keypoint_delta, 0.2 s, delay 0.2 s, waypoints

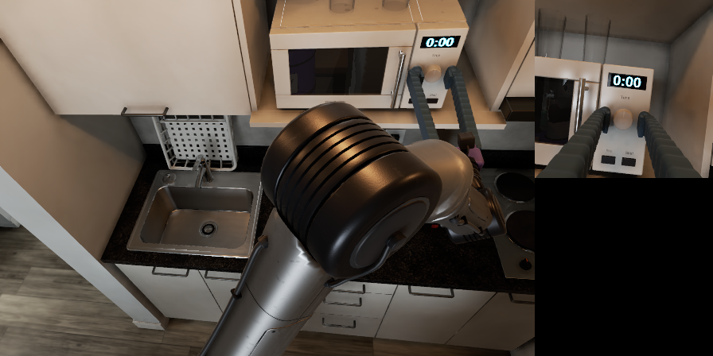R 357 568 758, 12 0 99, 99 1 -12, 57. Camera 1273, -8 77 64, 99 10 0

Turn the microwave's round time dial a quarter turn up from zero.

R499499502525501497475500503
